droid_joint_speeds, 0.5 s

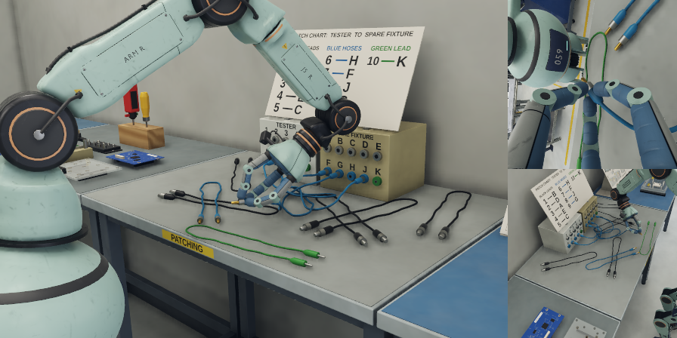R joints 18 45 86 11 92 6, 355 -81 70, -68 39 -63, 54 -31 -78, 9, tips 0 -14 147, 12 4 144, -11 3 144. Torso joints 272. Base. Camera -370 -846 415, 67 69 -26, 71 -70 -4

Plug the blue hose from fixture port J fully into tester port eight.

[-0.05, -0.58, 0.40, 0.23, -0.56, 0.57, 1.00, 0.000, 0.000, 0.000, 0.000, 0.000, 0.000, 0.000, 0.000, 0.000, 0.000, 0.000, 0.000, 0.000]
